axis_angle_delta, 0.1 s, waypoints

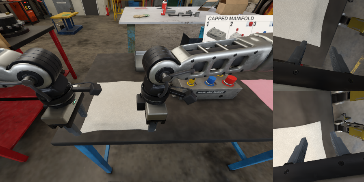R 306 -45 61, 0 0 -100, -100 -4 0, 55. L 295 186 62, 0 0 -100, -100 -4 0, 55. Base. Head 0 45. Camera 121 0 382, 71 0 -71, 0 -100 0

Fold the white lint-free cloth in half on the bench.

right position: 0.2 0.0 -2.4; rotation: -0.86 0.14 0.49 0.4
left position: 0.4 -0.1 -2.5
base: 0.0 0.0 0.0
head: -0.1 -0.2
